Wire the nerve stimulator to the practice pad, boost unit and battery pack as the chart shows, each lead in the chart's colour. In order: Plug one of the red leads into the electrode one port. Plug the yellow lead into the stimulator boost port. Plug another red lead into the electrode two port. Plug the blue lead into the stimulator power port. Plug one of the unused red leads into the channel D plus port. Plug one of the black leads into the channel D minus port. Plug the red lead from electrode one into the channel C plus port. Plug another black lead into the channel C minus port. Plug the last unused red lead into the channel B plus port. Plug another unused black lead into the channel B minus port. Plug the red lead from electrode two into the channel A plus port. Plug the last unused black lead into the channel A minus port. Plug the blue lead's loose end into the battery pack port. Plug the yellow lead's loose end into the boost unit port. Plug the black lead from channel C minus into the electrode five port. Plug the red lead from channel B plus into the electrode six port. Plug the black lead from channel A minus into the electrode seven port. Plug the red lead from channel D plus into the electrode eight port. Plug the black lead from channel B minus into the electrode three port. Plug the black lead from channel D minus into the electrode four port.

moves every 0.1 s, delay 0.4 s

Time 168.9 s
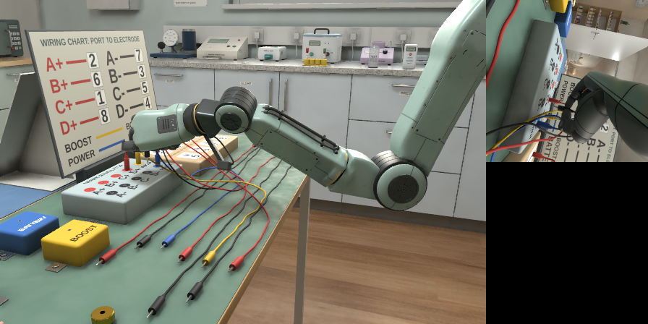C518 R447567477457543579411492455000t523542628i525566631m508554576r486552567e578573447

hold
hold
hold
R499504500500500502500
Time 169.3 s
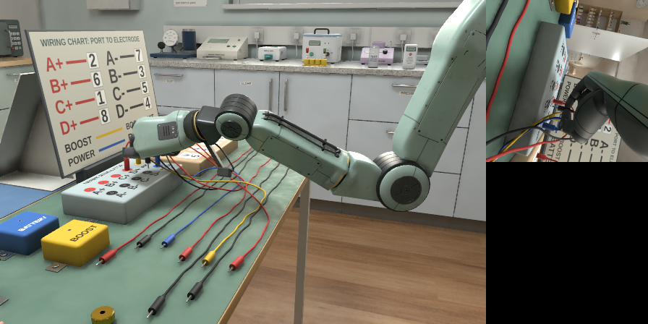C518 R447567477457543579411492455000t523541629i525566631m508554576r486552567e578573447

R499506500500500504500
R500506499
R500504499
R499504500
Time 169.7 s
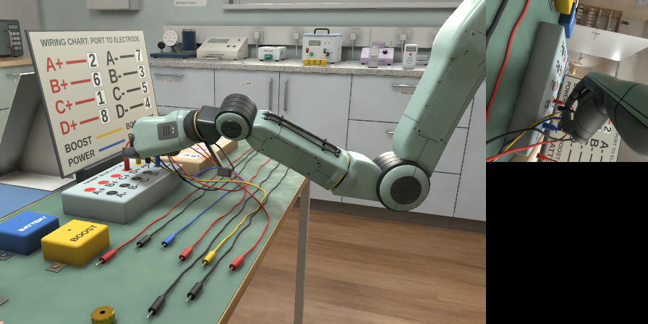C518 R447568477456543579411490455000t523541629i525566631m508554576r486552567e579573447

R499505500
R500505500
R500505499
hold
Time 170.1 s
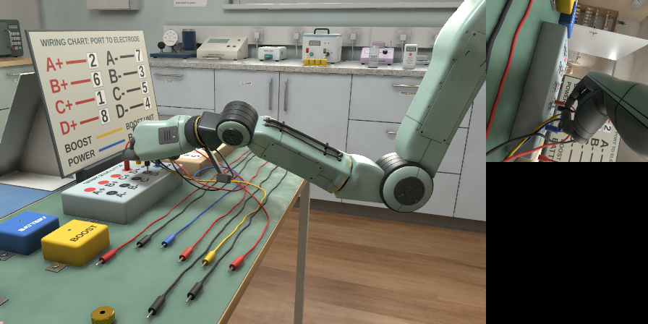C518 R447569477455542579411489455000t523541629i525566631m508554576r486552567e580574447

Rt500506498i501494497
R500502500t501507497
Rt501508497i501492496
Rt501509496i502491495
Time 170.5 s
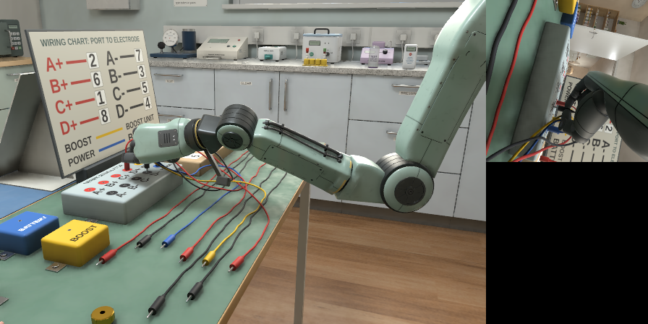C518 R446570477455542579411489455000t522542629i525566631m508554576r486552567e580574447

Rt501510496i502490495
Rt501511495i502489494
hold
R500502500t502514493i503487492r500500501
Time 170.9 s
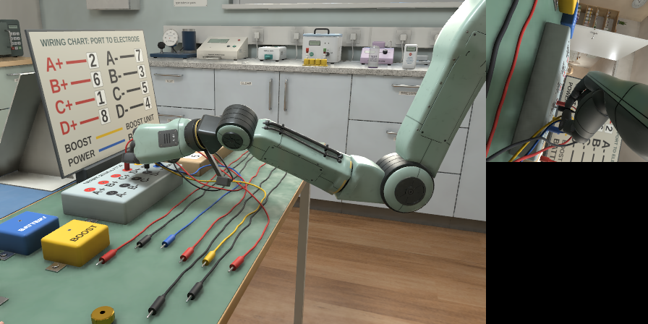C518 R447570477455542579411489455000t522542629i525566631m508554576r486552567e580574447

R500503500t502518491i503483490
R500505500i504483489
Rt503519490
R500505500i503482488
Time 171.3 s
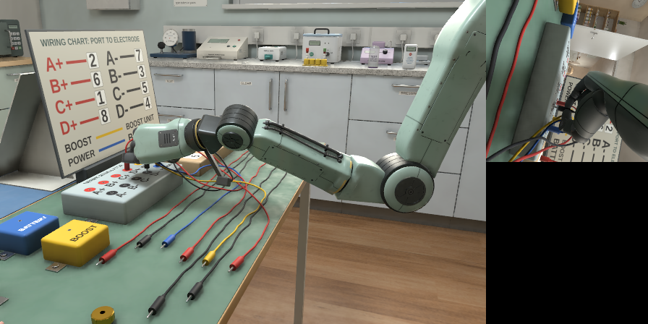C518 R447571477455542579411489455000t522542629i525566631m508554576r486552567e580574447

hold
R499505500
hold
R500504500
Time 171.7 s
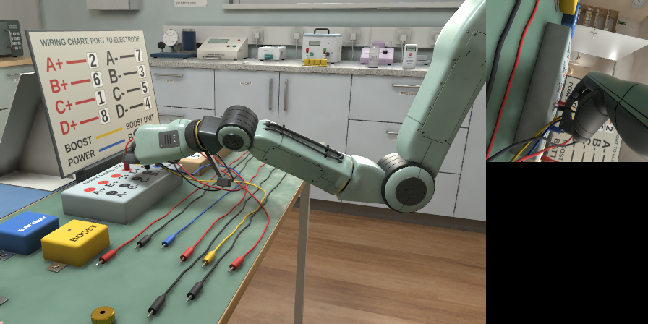C518 R447571477455542579411489455000t522543629i525566632m508554576r486552568e581574447

R500506500
R500509500
R501512500
R501514500
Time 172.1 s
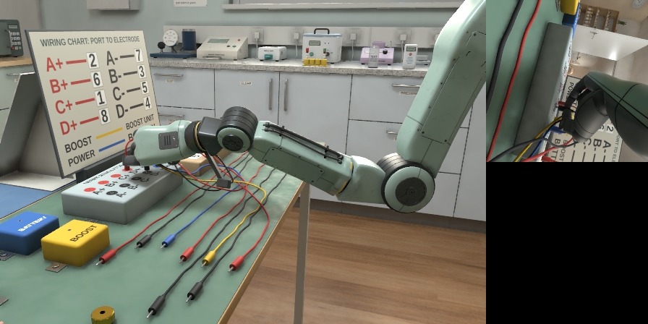C518 R447572477455542579411489455000t522543629i525566632m508554576r486552568e581574447

R500516501
R500516501
R501512501
R501512501
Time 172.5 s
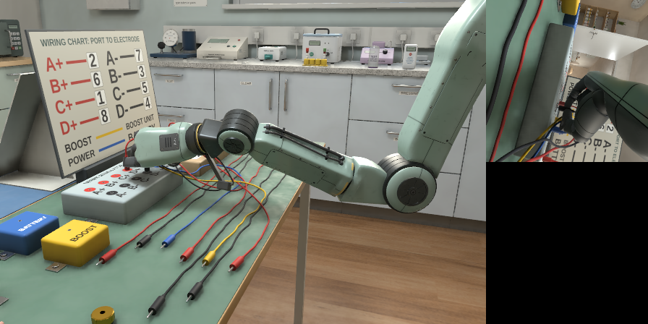C518 R447573477455541579411488455000t520543628i525566632m508554576r486552568e581574447

hold
hold
R500506500t505516492i503483489m500500501r500499500
R500500500t504507496i501493494m500499506r500498505
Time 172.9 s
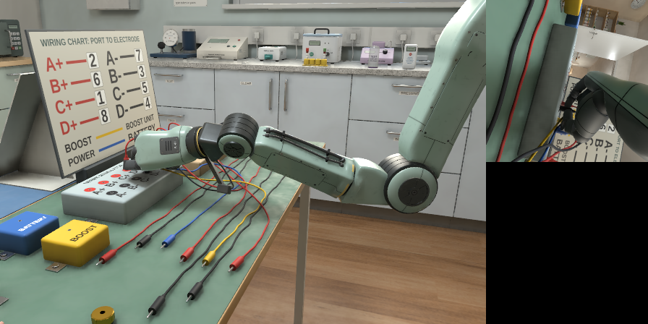C518 R447574477454541579411488455000t520543628i525566632m508554576r486552568e582574447

R501498499t503497500i499505498m499499510r500499507
R502497497t502494501i499509499m499501509r500498510
R504496493t502493501i499510500m500500507r500498508
R505494489t500495500i499506500m500499504
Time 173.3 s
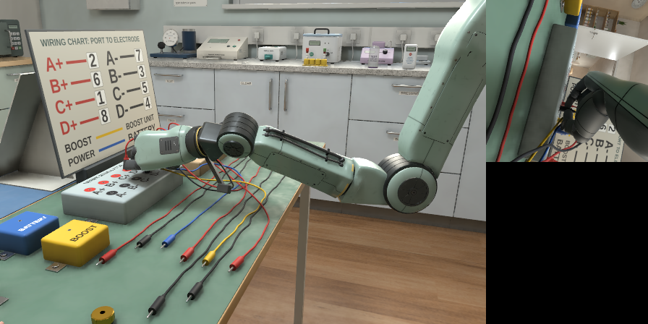C518 R447574477455542579411489455000t520543628i525567631m508553580r487550571e581574447

R506487486t500499500i500501500m500500502
R509480482498500500500i500499500m500500501
R516475474492503501500
R522474466485507501500
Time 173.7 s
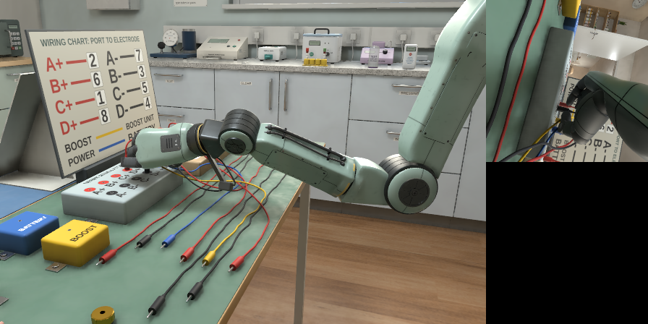C518 R448572474455542579411489455009t523537629i524577630m508553588r487548580e582575447

R524478464479510500500
R523483465475512500500
R524487465473513500500
R525489464472513501500
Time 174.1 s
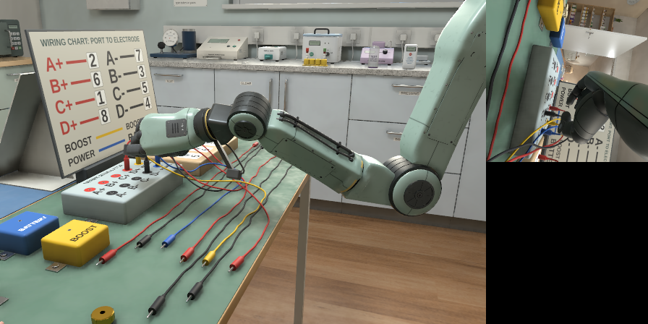C518 R457560461459554574409481463008t522537629i524576630m508553589r487548580e582574444

R527493463472513501500
R527496463472513500500
R527498463472513500500
R527501464472513500500
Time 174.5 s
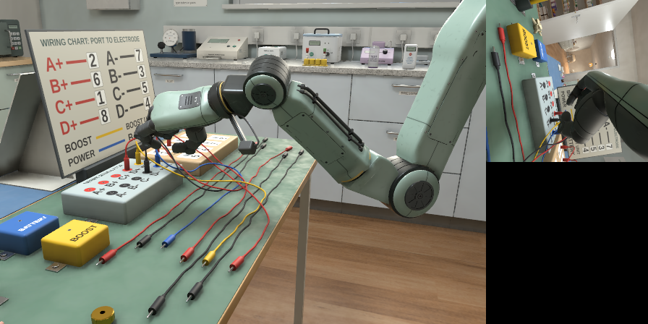C518 R467556447469577556405472487008t522537629i524576630m508553589r487548580e579573439

R526505466472513500500
R525509468473512500500
R525516467473512500500
R526523466472512500500
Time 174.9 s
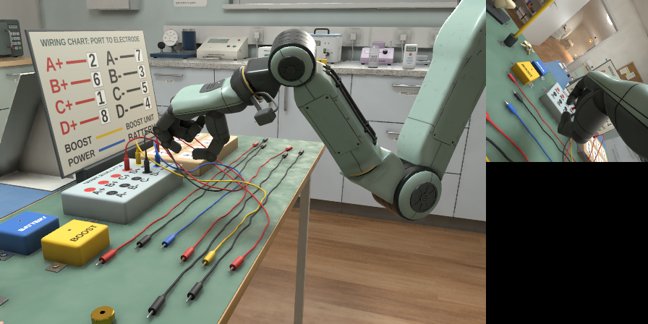C518 R480555430476594525406471517008t522537629i524576630m508553589r487548580e579573436

R526531467473512500500
R525537470475511500500
R521542474481508500500
R517544478486506500500
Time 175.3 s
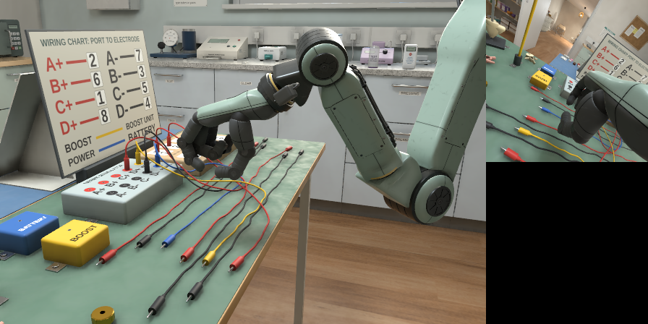C518 R493563412476596485413486546008t522537629i524576630m508553589r487548580e587575437

R510538486492503500500
R504528495
R501516499
hold
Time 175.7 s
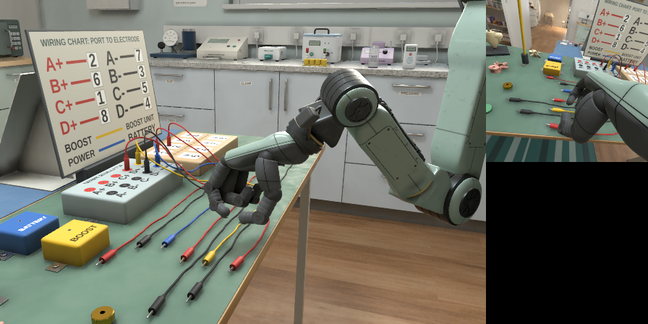C518 R501581401473589464419499558008t522537629i524576630m508553589r487548580e604578444

hold
hold
hold
hold
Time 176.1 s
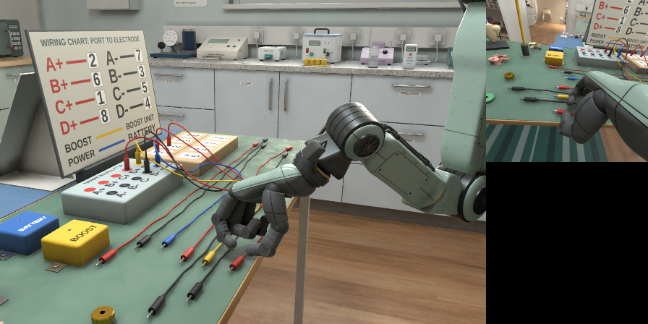C518 R502586400473589463419500558008t522537629i524576630m508553589r487548580e609578447

hold
R500507499
R500512499
R500513499
R500512499
R500511500
R500508500
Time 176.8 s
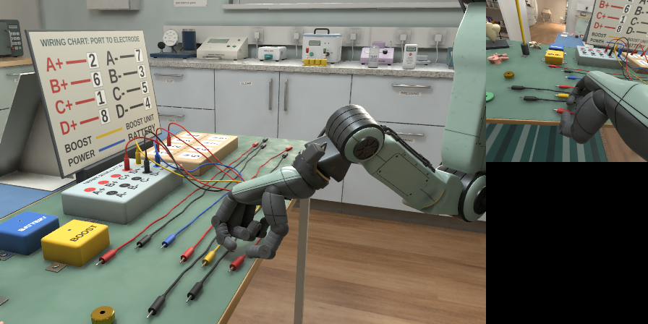C518 R502588400473589463419500558008t522537629i524576630m508553589r487548580e610578447

R500506500
hold
hold
Rt499502500i500497500
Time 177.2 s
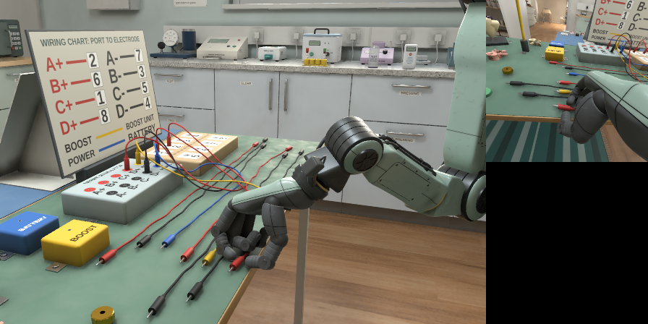C518 R502591400473589463419500558007t523538628i524576630m508553589r487548580e611578448

R500506500t499503500i500495500
Rt499503501
Ri500496501
Rt499502501i501496501
Rt499503500i501495500
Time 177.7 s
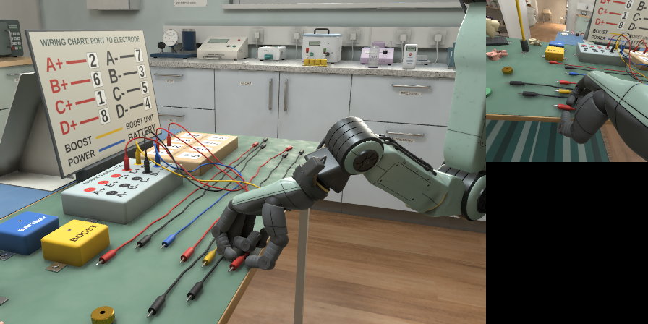C518 R502592400473589463419500558005t523538628i524573630m508553589r487548580e611578448

Rt499503500i501495500
Rt499504500i500498500
Rt499503499i500497498m500500499r500500499
Rt500507497i501493496m500500496r500500496
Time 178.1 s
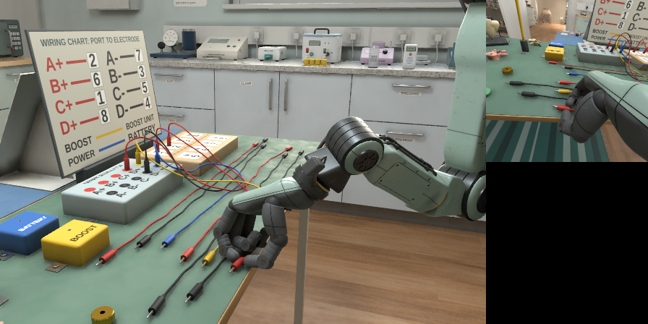C518 R502591400473589463419500558001t524541628i525568631m508553589r487548580e611578448

Rt500510496i502489495
Ri502490495m500500496r500500496
Rm500500496r500500497
R499506499i501490495m500500496r500500497
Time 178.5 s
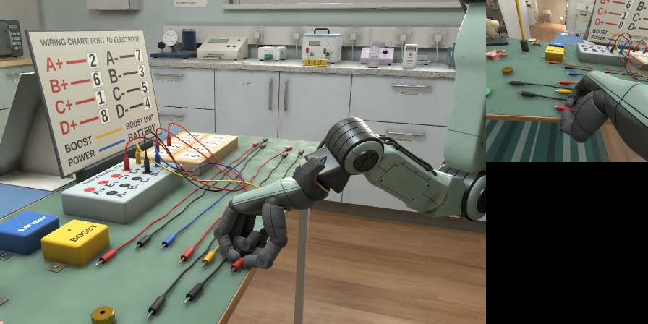C518 R502592400473589463419500558000t524542628i525567630m508553587r487548578e611578448

Rm500500496r500500497
Rt500510496m500500496r500501497
hold
Rm500500497r500501497
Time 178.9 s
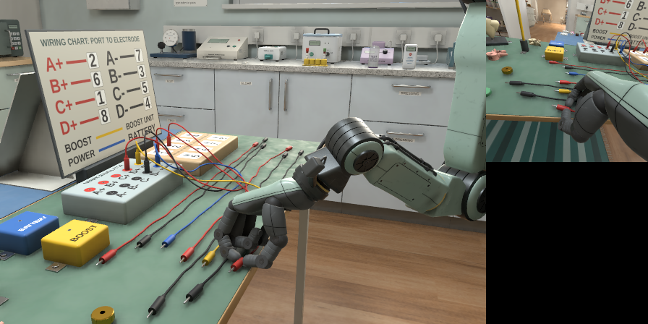C518 R502592400473589463419500558000t523542628i525566630m508553582r487548573e611578448

R500499501
R502487503m500501498r500501497
R499471508502500500500t500509496i502491496m500501498
R493457514504499499500t500506498i501494498r500502498
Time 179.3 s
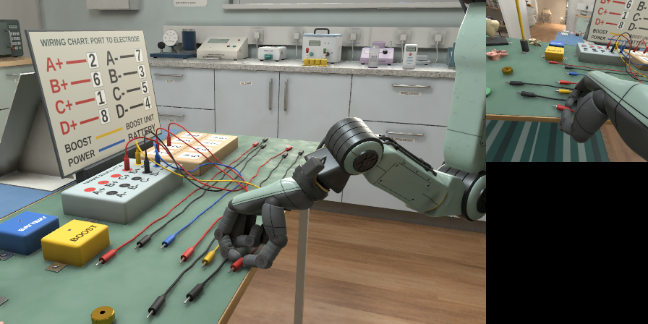C518 R502591400473589463419500558000t524542628i525566630m508553578r487550570e611578448

R485451519509496499500t500507497i501493497
R477452523515492499500t500508496i501492496
R471454526520490498500t501510496i502491495
R468456528523490498500t501511495i502491494
